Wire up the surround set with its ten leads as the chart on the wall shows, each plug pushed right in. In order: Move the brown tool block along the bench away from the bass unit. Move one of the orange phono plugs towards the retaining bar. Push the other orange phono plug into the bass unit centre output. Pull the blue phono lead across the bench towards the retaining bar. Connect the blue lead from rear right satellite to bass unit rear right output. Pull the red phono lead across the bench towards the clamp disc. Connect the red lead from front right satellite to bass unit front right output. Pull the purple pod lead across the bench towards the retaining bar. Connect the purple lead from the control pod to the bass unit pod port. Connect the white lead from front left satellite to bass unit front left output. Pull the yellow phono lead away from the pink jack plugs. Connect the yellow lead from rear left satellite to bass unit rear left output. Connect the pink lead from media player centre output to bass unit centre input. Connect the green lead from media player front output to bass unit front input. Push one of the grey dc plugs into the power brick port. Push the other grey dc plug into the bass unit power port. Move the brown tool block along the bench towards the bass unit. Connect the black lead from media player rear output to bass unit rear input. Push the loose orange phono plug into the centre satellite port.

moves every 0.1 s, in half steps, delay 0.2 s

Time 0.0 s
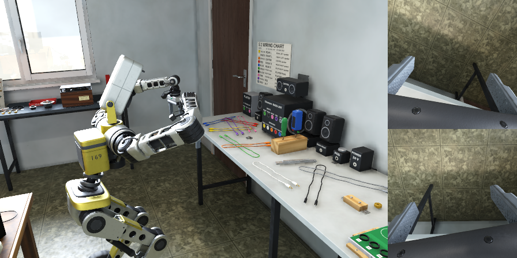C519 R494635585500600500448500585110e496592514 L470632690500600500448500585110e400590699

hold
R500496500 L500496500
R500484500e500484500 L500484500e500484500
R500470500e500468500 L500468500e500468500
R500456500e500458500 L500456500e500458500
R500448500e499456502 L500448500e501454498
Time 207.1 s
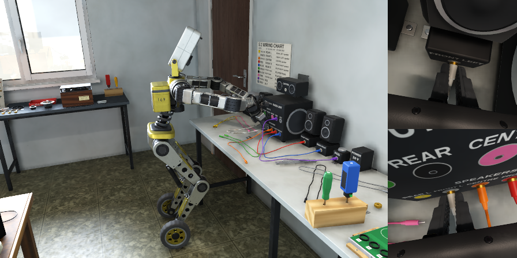C519 R612663711552583519533500406011e549603639 L622669756553582519533500406024e538602789

hold
hold
hold
hold
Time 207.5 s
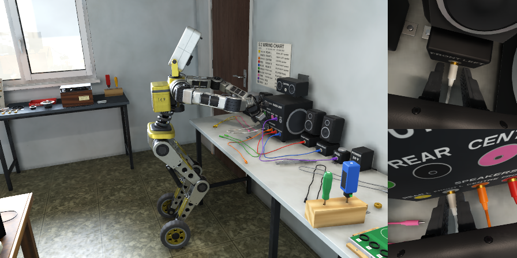C519 R612662711553583519533500406026e549603639 L621669756554582519533500406026e538602789

R496496499 L498496499
R482476495 L485476494
R469452488 L469452488
R461442485e486466471 L461440485
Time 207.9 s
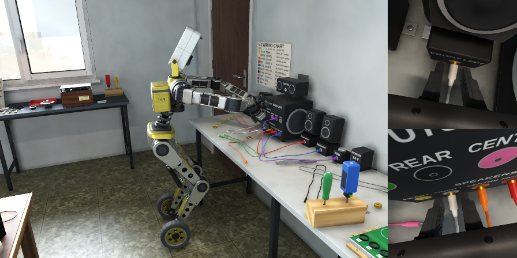C519 R612662711553582519533500406026e549603639 L621669756554582519533500406026e538602789

R463446487 L463444487
R479468492500500500500 L477466494
R494490498
L500502500
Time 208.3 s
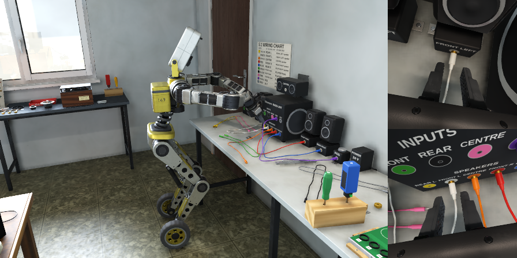C519 R605651709554582519533500406026e546597633 L614658753554582519533500406026e538594795

hold
hold
hold
R471474482500506500500 L485468519498512503500
R443448463500510500500 L470434540497522508497
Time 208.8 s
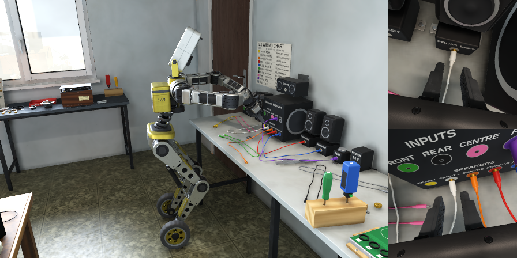C519 R604650708554582519533500406026e546596632 L613656753554582519533500406026e538593796

R430436457500510500500 L463416550497526508500
R433440456500512500497 L463420547499526509500e462448579
R434442454499512502500 L463422547500526510500
R433440456500512500500 L463422547500526510500
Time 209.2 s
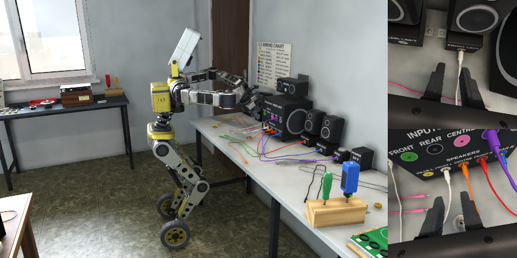C519 R594641702555582517528500404026e540593625 L607645760553584511521500402023e534586809

R441448462500510500500 L469432542499524509500
R454460471499508502500 L476446532498518506500
R475478483 L486472517499510504500
R493492493 L495490507
